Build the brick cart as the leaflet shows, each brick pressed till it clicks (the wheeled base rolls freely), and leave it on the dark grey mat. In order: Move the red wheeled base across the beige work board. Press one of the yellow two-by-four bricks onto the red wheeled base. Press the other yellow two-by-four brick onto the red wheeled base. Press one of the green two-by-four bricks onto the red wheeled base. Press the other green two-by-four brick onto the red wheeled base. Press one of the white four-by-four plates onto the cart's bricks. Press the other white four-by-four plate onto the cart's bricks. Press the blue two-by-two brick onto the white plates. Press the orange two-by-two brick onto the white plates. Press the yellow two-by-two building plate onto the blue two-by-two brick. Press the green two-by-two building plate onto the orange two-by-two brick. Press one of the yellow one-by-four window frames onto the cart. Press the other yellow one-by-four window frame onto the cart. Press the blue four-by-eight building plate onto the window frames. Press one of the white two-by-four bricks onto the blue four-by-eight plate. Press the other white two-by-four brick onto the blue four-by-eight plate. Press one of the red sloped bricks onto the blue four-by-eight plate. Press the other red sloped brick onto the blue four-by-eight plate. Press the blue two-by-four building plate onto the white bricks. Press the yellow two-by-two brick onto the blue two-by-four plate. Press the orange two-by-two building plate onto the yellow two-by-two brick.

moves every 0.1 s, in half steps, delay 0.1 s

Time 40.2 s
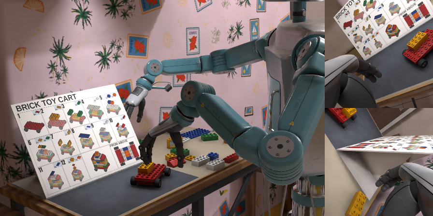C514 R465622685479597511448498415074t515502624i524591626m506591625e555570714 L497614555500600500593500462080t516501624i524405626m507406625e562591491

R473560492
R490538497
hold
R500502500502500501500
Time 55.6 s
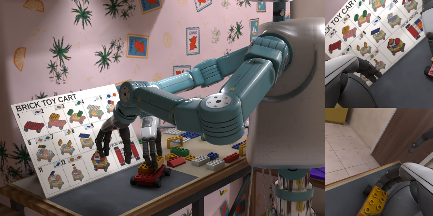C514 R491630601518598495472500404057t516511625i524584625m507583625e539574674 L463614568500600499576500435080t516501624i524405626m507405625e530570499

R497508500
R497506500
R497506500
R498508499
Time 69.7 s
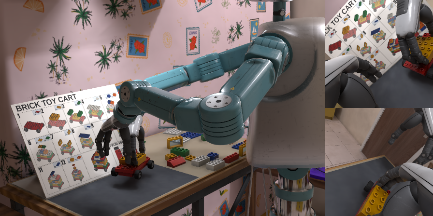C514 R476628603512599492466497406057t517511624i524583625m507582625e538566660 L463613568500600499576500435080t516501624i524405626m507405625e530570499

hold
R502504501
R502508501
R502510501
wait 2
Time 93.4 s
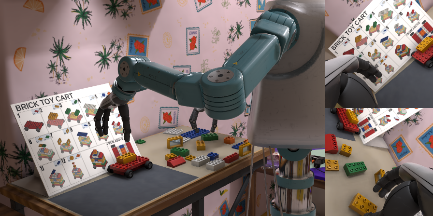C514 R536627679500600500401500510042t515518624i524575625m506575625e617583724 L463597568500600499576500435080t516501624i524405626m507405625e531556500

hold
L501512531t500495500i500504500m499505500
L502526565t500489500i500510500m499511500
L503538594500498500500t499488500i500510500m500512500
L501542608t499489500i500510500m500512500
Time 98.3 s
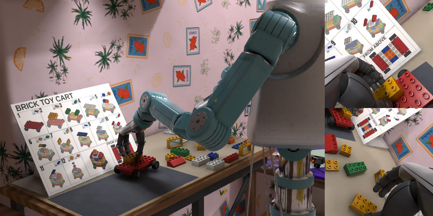C514 R536627679500600500401500510042t515518624i524575625m506575625e617583724 L472631618500600500583500445025t515473624i525433625m506433625e528588541

L540500455500470500500e536510467
L536500457500470500500e532508472
L531504464500474500500
L523512475498484499500
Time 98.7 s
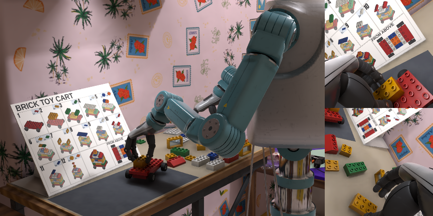C514 R536627679500600500401500510042t515518624i524575625m506575625e617583724 L480631609500600501593501464025t515473624i525433625m506433625e536591534

L513516487
L504512495
hold
hold
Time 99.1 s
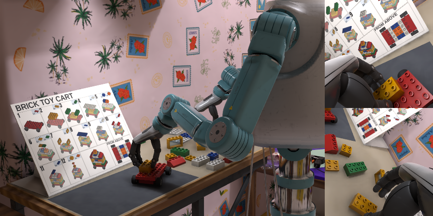C514 R536627679500600500401500510042t515518624i524575625m506575625e617583724 L483634605500600500596500470025t515473624i525433625m506433625e539592532

L500502500t503473490i497515495m500514494
Lt501490498i499505499m500505499
Lt500501500i500499500m500499500
Lt500501500i501498500
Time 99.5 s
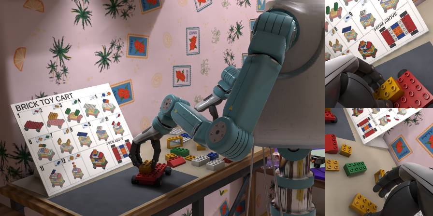C514 R536627679500600500401500510042t515518624i524575625m506575625e617583724 L483634605500600500595500470027t515475624i524433625m506433625e539592532

Lt500501500i501498500m500498500
Lt500501500i500498500m500498500
Lt500506500i500495500m500494500
Lt500508500i499493500m500492500
Lt500506500i499495500m500494500
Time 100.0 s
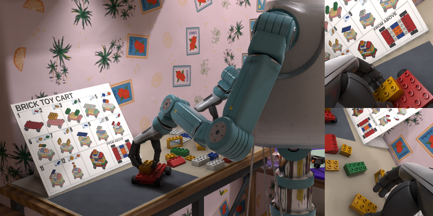C514 R536627679500600500401500510042t515518624i524575625m506575625e617583724 L483634605500600500595500470033t515477624i525429625m506429625e539592532

Lt500502500m500498500
hold
Lt500499500
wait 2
Le488490493
Le465474483
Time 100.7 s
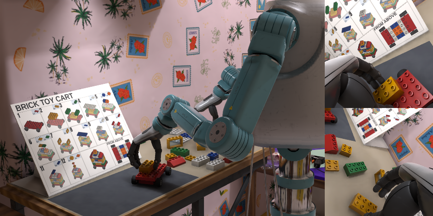C514 R536627679500600500401500510042t515518624i524575625m506575625e617583724 L483634605500600500595500470043t515482624i524425626m506424625e539592532

Le450460476
Le448454479
R500500500 Le450452483
L500500500e450452489
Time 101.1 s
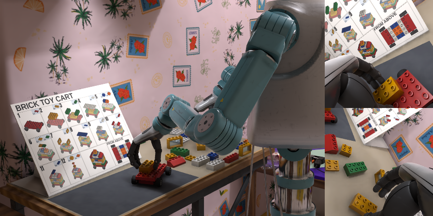C514 R536627679500600500401500510042t515518624i524575625m506575625e617583724 L483634605500600500595500470043t515482624i524425626m506424625e530585528

Le452452493
Le455452495
Le457454499
Le460454502
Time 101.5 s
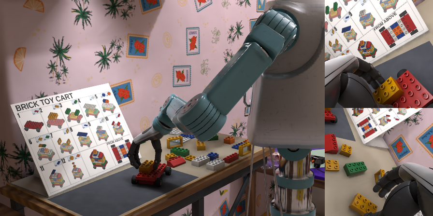C514 R536627679500600500401500510042t515518624i524575625m506575625e617583724 L483634605500600500595500470043t515482624i524425626m506424625e520575526

L500498500500500500500e462454506
Le475466506
L500500500
hold
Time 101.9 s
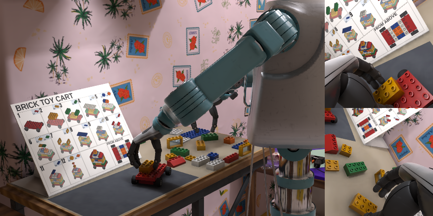C514 R536627679500600500401500510042t515518624i524575625m506575625e617583724 L483634605499600500595501470043t515482624i524425626m506424625e513566527

hold
hold
R501482518500498500500 L512478517500506500500t500505500i500495500m500495500
R503462541500496500500 L524458537500516500500t500511500i500489500m500490500
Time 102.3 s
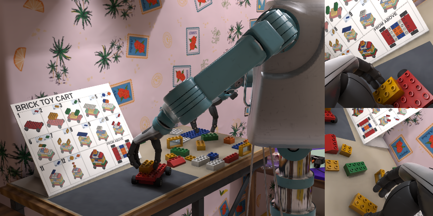C514 R536627679500600500400500510042t515518624i524575625m506575625e617583724 L483634605500600500595500470043t515482624i524424626m506424625e513566527

R504444559500496500500 L534460554500530500500t500515500i500485500m500485500
R505436568500494500500 L539476564500540500500e479492530
R506430571500494500500 L549490580500544500500e479500547
R506428573500494500500 L561496597500544500500e481512566
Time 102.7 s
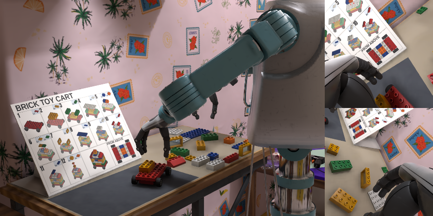C514 R537615692500600500400500506042t515518624i524575625m506575625e620572733 L491627617499600500586500449071t515496624i524410626m506410625e510564531

R507434569500494500500 L567500606500546500500e485516577
R505442562500494500500 L567502606500546500500e486512583
R503452551 L566500603500546500500e489506585
R502460542500498500500 L566500603500546500500e494504589
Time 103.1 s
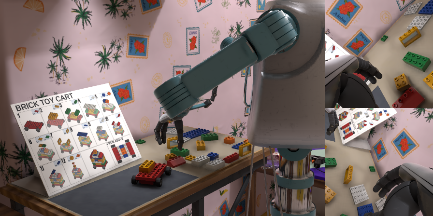C514 R538602706500600500400500502042t515518624i524575625m506575625e625554742 L505627639499600500564500423074t515498624i524409626m506409625e506567547

R501478524 L565498605501546498500e497500592
R501492508 L566500603501546498500e501496595
L564500604500544500500e507492597
L563500598500544500500e514488595
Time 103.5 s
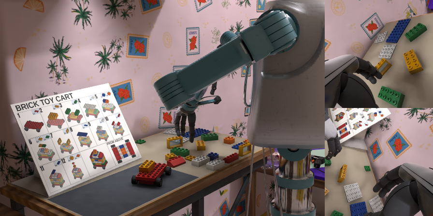C514 R539597710500600500400500501042t515518624i524575625m506575625e628546744 L519627661500600499535500406074t515498624i524409626m506409625e506567567

L552504582501542498500e514486580
L539512564501538498500e516488564
L530526549503528500500e520498552
L525534540503518500500
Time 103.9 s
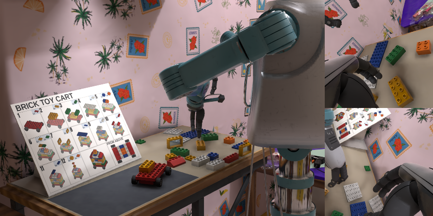C514 R539597710500600500400500501042t515518624i524575625m506575625e628546744 L529629678500600499506499400074t515498624i524409626m506409625e509564585

L515526522500508500500
L505510507500502500500
hold
hold
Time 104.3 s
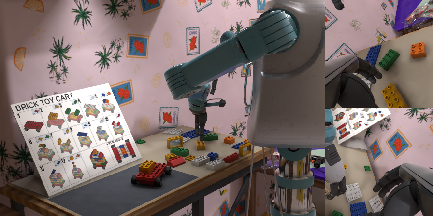C514 R539597710500600500400500501042t515518624i524575625m506575625e628546744 L532633682500600500501500400074t515498624i524409626m506409625e512565591

hold
L499518502
L496536502e517528501
L499542502e524538496
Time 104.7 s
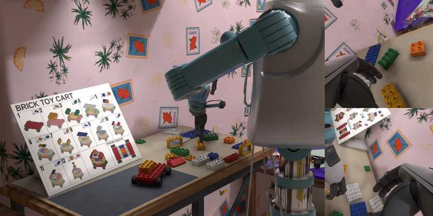C514 R539597710500600500400500501042t515518624i524575625m506575625e628546744 L532636682499600500501500400074t515498624i524409626m506409625e513566591

L499534502e524536496
L500518500e515522497
L500506500
hold
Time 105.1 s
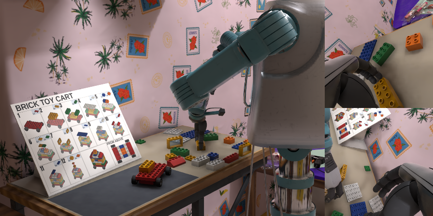C514 R539597710500600500400500501042t515518624i524575625m506575625e628546744 L532641682500600500501500400074t515498624i524409626m506409625e517572590

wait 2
Lt500495500i500504500m500505500
hold
Lt500495500i500504500m500505500
Lt500495500i500504500m500505500
Lt500495500i500505500m500505500
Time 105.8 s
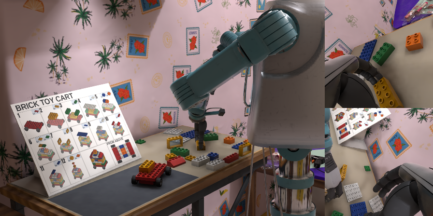C514 R539597710500600500400500501042t515518624i524575625m506575625e628546744 L532641682500600500501500400065t515493624i524413626m506413625e517572590

Lm500505500
Lt500500501i500499500m501500500
Lt501486499i499506500m500506499
Lt502471496i499513499m500513497
Lt503460490i499519497m499519495
Lt502462491i499519497
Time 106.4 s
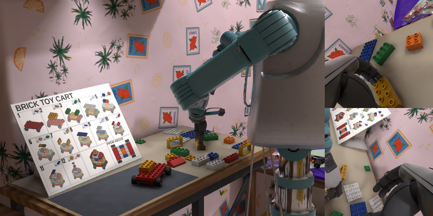C514 R539597710500600500400500501042t515518624i524575625m506575625e628546744 L532641682500600500501500400058t516489625i524416626m506416625e517572590

Lt502461490i499521497m500521495
Lt502462490m500521495
hold
hold
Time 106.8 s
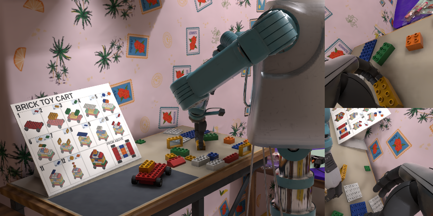C514 R539597710500600500400500501042t515518624i524575625m506575625e628546744 L531641682500600500501500400057t515489625i524417625m507416625e517572590

L494478488500502500500
L485456470500504500500
L471456444500508500500
L457472418498512499500
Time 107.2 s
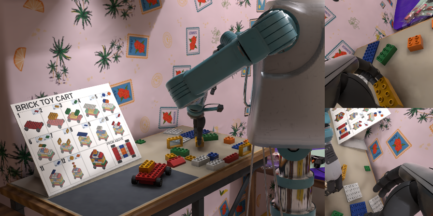C514 R539597710500600500400500501042t515518624i524575625m506575625e628546744 L529636678499600500499500400057t515489624i525417625m507416625e514571587

L450480402498512499500
L449480396498510499500e457460403
L448480395498510499500
L446480397498510499500
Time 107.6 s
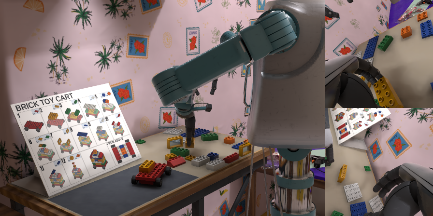C514 R539597710500600500400500501042t515518624i524575625m506575625e628546744 L519631658499600500491500400057t515489624i525417625m507416625e504564568

L446480397498510499500
L448480395498510499500t504462490
L448478395498512499500
L446480397498512499500
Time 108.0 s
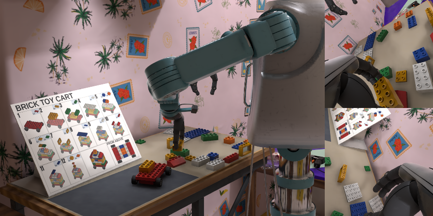C514 R539597710500600500400500501042t515518624i524575625m506575625e628546744 L508626636499600500483499401057t515489624i525417625m507416625e501555547

L448480398498510499500
L448480401498510499500
L452480409497508500500e522476436
L457486418497508500500e520478449
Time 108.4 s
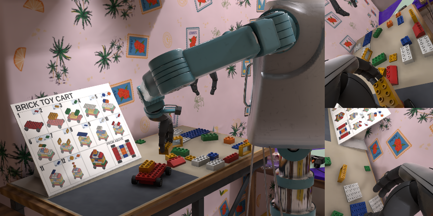C514 R539597710500600500400500501042t515518624i524575625m506575625e628546744 L497622614500600499476499403057t516489624i525417625m507417625e504548529

L467502438498508499500
L479516458498506499500
L489516479
hold
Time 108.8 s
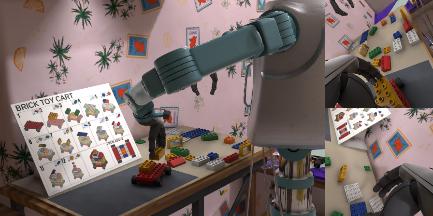C514 R539597710500600500400500501042t515518624i524575625m506575625e628546744 L491623603500600498471498404057t516489624i525417625m507417625e507546522

R500500500
hold
hold
L502486501500502500500
L500474503
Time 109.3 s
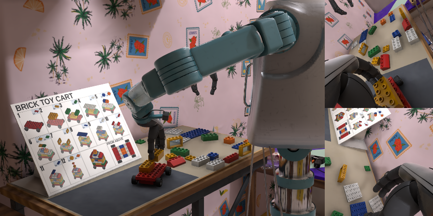C514 R538597710500600500400500501042t515518624i524575625m506575625e628546744 L491623602500600498471498404057t516489624i525417625m507417625e507546521

L499470504
L502474504500502500500
L502484501
hold
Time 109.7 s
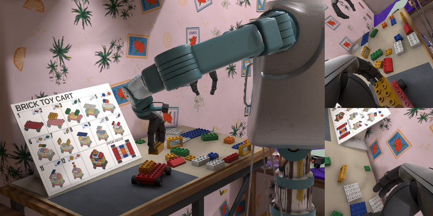C514 R538597710500600500400500501042t515518624i524575625m506575625e628546744 L491617603500600498470498405057t516489624i525417625m507417625e507544521

hold
hold
L499540502
L500578503500500497500
L500574500e498530519
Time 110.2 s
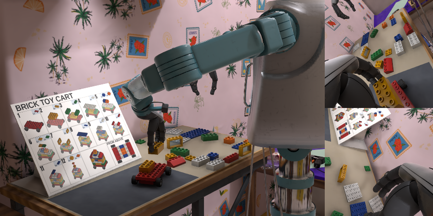C514 R539597710500600500400500501042t515518624i524575625m506575625e628546744 L491619603500600498470498405057t516489624i525417625m507417625e507545521

L500544500
L497522500
L497514500
L496508499
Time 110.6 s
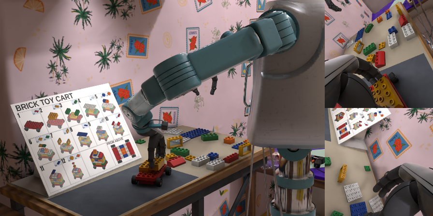C514 R539597710500600500400500501042t515518624i524575625m506575625e628546744 L491631603501600498470498405057t516489624i525417625m507417625e507551525

L497508500
L499506502
L499508502
L499512502
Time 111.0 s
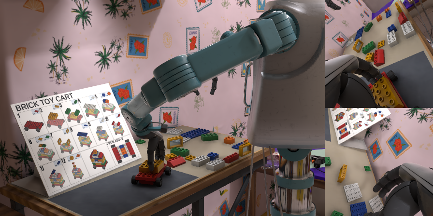C514 R539597710500600500400500501042t515518624i524575625m506575625e628546744 L490633603501600498470498405057t516489624i525417625m507417625e507552525

L500520500
L498530499
L498536496
hold
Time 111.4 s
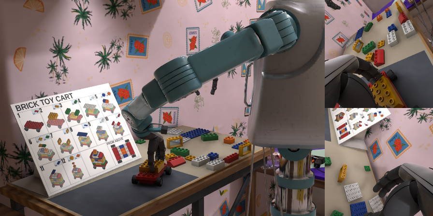C514 R539597710500600500400500501042t515518624i524575625m506575625e628546744 L490634604501600499470499405057t517489624i525417625m507417625e507553526

hold
L499518492
L499508492
L498508493
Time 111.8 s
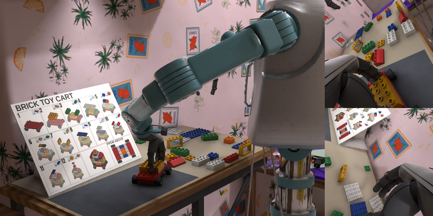C514 R539598710500600500400500501042t515518624i524575625m506575625e628546744 L490634604501600499470499405057t517490624i525417625m507418624e507553526

hold
L500508497499498502500
hold
hold
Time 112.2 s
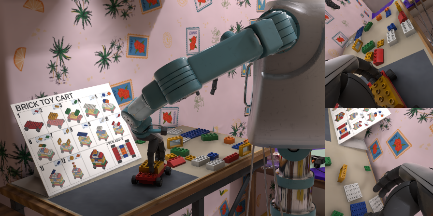C514 R539597710500600500400500501042t515518624i524575625m506575625e628546744 L490634604501600499470499405057t517490624i525417625m507417624e507553526

hold
L500516497
L500524497
L498530496
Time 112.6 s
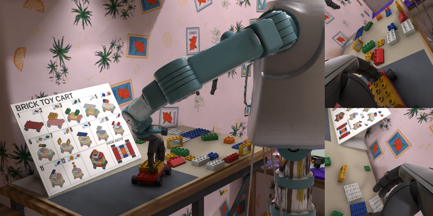C514 R539597710500600500400500501042t515518624i524575625m506575625e628546744 L490634604500600499470499405057t517489624i525417625m507417624e507553526

L498536493
L498536493
L497534490
L497526490
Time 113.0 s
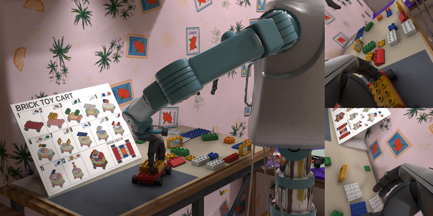C514 R539597710500600500400500501042t515518624i524575625m506575625e628546744 L490634605501600500470500405057t517490624i525418625m507418624e507554526

L497518490
L499516492
L498516493
hold
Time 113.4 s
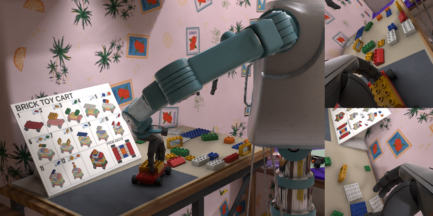C514 R539597710500600500400500501042t515518624i524575625m506575625e628546744 L490634604501600499470500405057t517490624i525418625m507418624e507553526

hold
hold
L500522497497500500500
L500526497496500502500
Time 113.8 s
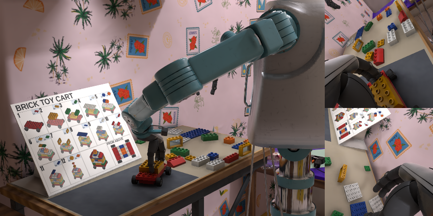C514 R539597710500600500400500501042t515518624i524575625m506575625e628546744 L490634604500600499470500405057t517490624i525418625m507418624e507553526

L499530494
L499536492495500503500
L499536492
L497534490
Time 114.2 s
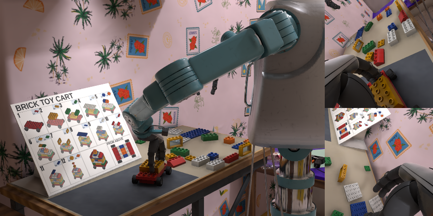C514 R539597710500600500400500501042t515518624i524575625m506575625e628546744 L490634605499600500470500405057t517490624i525418625m507418624e507554526

L499526489e498502506
L499518489e496494502
L499516492
hold
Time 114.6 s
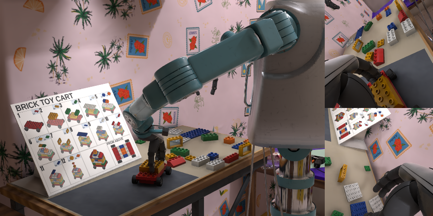C514 R539598710500600500400500501042t515518624i524575625m506575625e628546744 L490634604499600499470499405057t517490624i525418625m507418624e507553526

hold
hold
L497500500500500500500
hold
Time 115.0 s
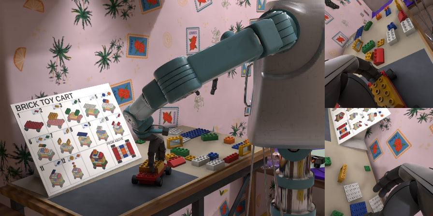C514 R539597710500600500400500501042t515518624i524575625m506575625e628546744 L490634604499600499470499405057t517490624i525418625m507418624e507552526

hold
hold
L501502498
Lt501473496i498513499m499513498
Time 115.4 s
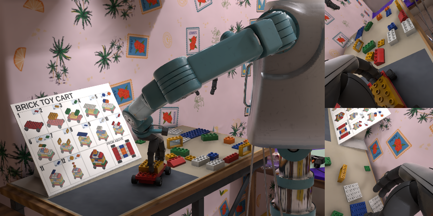C514 R539597710500600500400500501042t515518624i524575625m506575625e628546744 L490634604499600500470499405057t517490624i525417625m507418625e507553526

Lt500494500i500503500m500503500
Lt500501500i500499500m500499500
Lt500501500i501498500m500499500
Lt500501500i500498500m500498500
